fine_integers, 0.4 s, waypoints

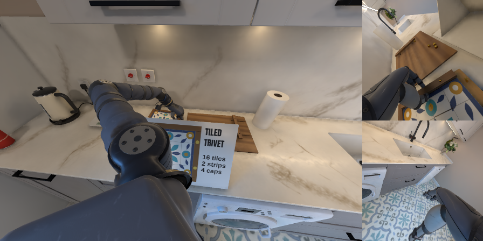R 425 -438 278, 0 0 -100, 100 0 0, 96, tips 15 -12 123, 21 106 124, 4 106 125, -13 107 122, -28 104 102. L 302 620 40, 0 0 -100, -82 57 0, 6, tips 14 -33 124, 15 -62 125, 7 -45 62, -10 -43 56, -22 -42 51. Base. Head 66 43. Camera 84 76 599, 30 67 -68, 91 -41 0
42491,-43850,27781,-22202,-22221,-4,9600,1493,-1204,12306,2112,10564,12424,394,10632,12532,-1255,10668,12163,-2816,10435,10223,30249,61962,3985,14566,-27811,-17,551,1428,-3295,12353,1535,-6198,12473,679,-4494,6247,-996,-4318,5565,-2174,-4178,5112,0,0,0,11505,7516

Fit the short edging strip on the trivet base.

42491,-43848,27781,-22202,-22222,-5,9600,1492,-1200,12307,2113,10562,12425,393,10631,12533,-1256,10666,12164,-2816,10434,10224,30238,61974,4007,14574,-27809,-19,944,1432,-3081,12358,1545,-6571,12501,677,-4497,6241,-1009,-4348,5538,-2133,-4177,5118,-1,-1,-1,11499,7516
